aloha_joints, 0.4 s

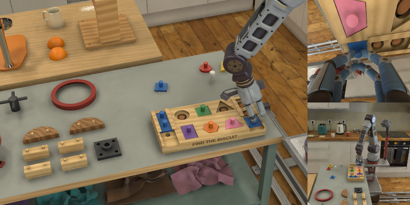R joints 41 11 141 -14 46 72, 458 -200 62, -34 6 -94, -19 -98 0, 9, tips 19 -13 146, 18 12 147, -18 4 144, -18 -7 144. Torso joints 383. Base. Camera 1068 931 1126, -17 -76 -62, -97 26 -5
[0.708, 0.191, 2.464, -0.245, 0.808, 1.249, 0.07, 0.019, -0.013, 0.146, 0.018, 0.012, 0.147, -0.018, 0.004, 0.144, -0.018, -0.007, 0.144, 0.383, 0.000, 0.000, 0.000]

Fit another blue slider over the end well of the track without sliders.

[0.720, 0.193, 2.460, -0.257, 0.801, 1.247, 0.00, 0.019, -0.002, 0.141, 0.018, -0.006, 0.138, -0.018, -0.008, 0.137, -0.018, 0.004, 0.139, 0.383, 0.000, 0.000, 0.000]
